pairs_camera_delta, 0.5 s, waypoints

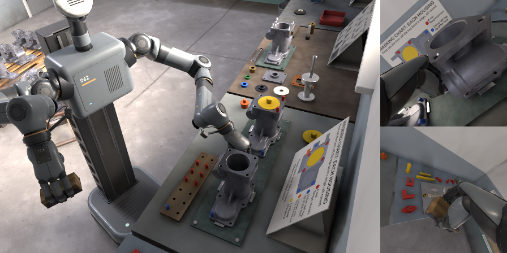R -329 160 841, 6 74 67, 41 59 -69, 42, tips 16 15 124, 26 73 124, 6 73 124, -15 73 121. L 191 139 1239, 12 80 59, -82 -26 52, 2, tips 17 -38 123, 24 -56 124, 6 -56 124, -14 -42 57. Base. Camera 1040, -7 -74 -67

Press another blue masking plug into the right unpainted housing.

R: position x=+0 y=+0 z=+0 rotation rx=+0.0 ry=-0.1 rz=+0.1 grip=-15 thumb thumb_x=+3 thumb_y=+35 thumb_z=-9 index index_x=-3 index_y=-19 index_z=-6 middle middle_x=+1 middle_y=-10 middle_z=-3 ring ring_x=+1 ring_y=-5 ring_z=-1 | L: position x=+0 y=+15 z=+13 rotation rx=+0.1 ry=-0.1 rz=+0.1 grip=-2 thumb thumb_x=+3 thumb_y=-21 thumb_z=-9 index index_x=-1 index_y=+11 index_z=-5 middle middle_x=+0 middle_y=+10 middle_z=-5 ring ring_x=+0 ring_y=+0 ring_z=+0 | base forward=+0 left=+0 turn_left=+0.0
